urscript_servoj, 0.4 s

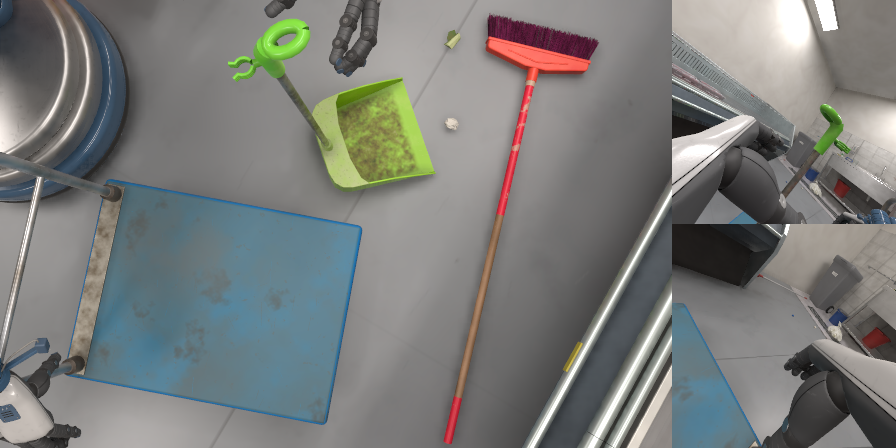R joints 77 7 -103 74 -137 64 -95, 824 124 410, 0 0 -100, 100 0 0, 136, tips 21 -15 175, 30 148 177, 6 149 178, -18 150 173, -40 147 146. L joints -20 35 81 84 121 -89 2, 310 805 717, 57 -80 -16, -80 -51 -32, 136, tips 21 15 175, 30 -149 177, 6 -149 178, -18 -150 173, -40 -147 146. Torso joints 5. Camera 697 758 1619, -7 2 -100, 25 97 0
servoj([1.3516, 0.1156, -1.8040, 1.2928, -2.3994, 1.1219, -1.6545]) # right
rq_move(0) # right
set_thumb([0.021, -0.015, 0.175]) # right
set_index([0.030, 0.148, 0.177]) # right
set_middle([0.006, 0.149, 0.178]) # right
set_ring([-0.018, 0.150, 0.173]) # right
set_little([-0.040, 0.147, 0.146]) # right
servoj([-0.3551, 0.6141, 1.4146, 1.4595, 2.1139, -1.5465, 0.0322]) # left
rq_move(0) # left
set_thumb([0.021, 0.015, 0.175]) # left
set_index([0.030, -0.149, 0.177]) # left
set_middle([0.006, -0.149, 0.178]) # left
set_ring([-0.018, -0.150, 0.173]) # left
set_little([-0.040, -0.147, 0.146]) # left
set_torso([0.005])

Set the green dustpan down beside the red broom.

servoj([-0.3375, 0.5745, 1.3890, 1.5259, 2.0981, -1.5045, 0.0575]) # left
set_index([0.030, -0.148, 0.177]) # left
